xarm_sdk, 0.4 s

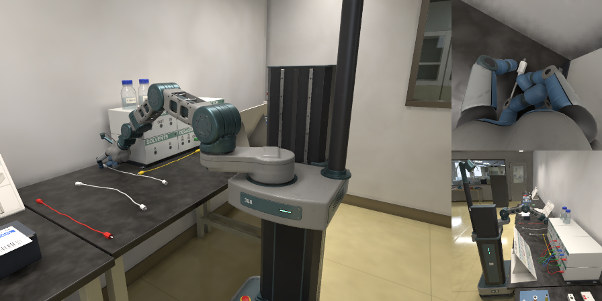R 57 -827 808, 3 -70 -72, -94 22 -25, 6, tips 0 -38 158, 4 0 151, 0 -13 138, 23 0 98. Base. Camera 811 331 1250, -80 -53 -29, -55 84 -2
arm.set_servo_cartesian([56.9, -826.9, 807.9, -160.5, -40.5, -116.3])
arm.set_gripper_position(34)
arm.move_thumb(0.0, -38.1, 157.9)
arm.move_index(3.9, 0.0, 151.2)
arm.move_middle(0.0, -12.7, 138.3)
arm.move_ring(23.3, 0.0, 97.9)
base.move(0.0, 0.0, 0.0)

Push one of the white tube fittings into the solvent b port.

arm.set_servo_cartesian([56.8, -826.6, 806.7, -160.6, -40.3, -116.3])
arm.set_gripper_position(0)
arm.move_thumb(0.0, -11.6, 156.0)
arm.move_index(-9.6, 0.0, 140.6)
arm.move_middle(0.0, -5.7, 144.5)
arm.move_ring(23.3, 0.0, 97.8)
base.move(0.2, 0.0, 0.0)
